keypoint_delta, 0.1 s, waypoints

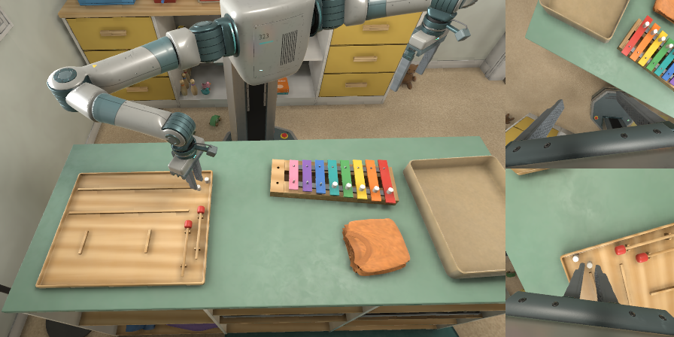R -199 824 520, 0 100 0, -40 0 -92, 25. L 508 631 800, 0 100 0, -79 0 -61, 128. Base. Camera 1658, -1 82 57, 100 1 0

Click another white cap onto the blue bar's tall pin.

R500530500501501501500501501 L500500500499500501501500498 B500500499
